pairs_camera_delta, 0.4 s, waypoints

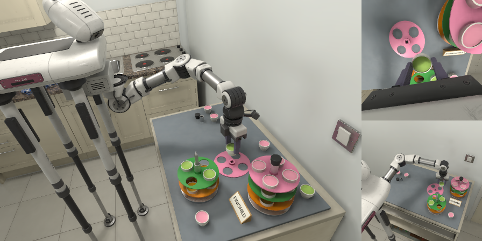R 205 102 888, 11 81 58, 37 51 -78, 49. Base. Camera 808, -11 -81 -58

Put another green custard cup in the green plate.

position x=-114 y=+76 z=-80 rotation rx=-2.1 ry=-16.1 rz=-11.7 grip=-10 | base forward=+0 left=+0 turn_left=+0.0
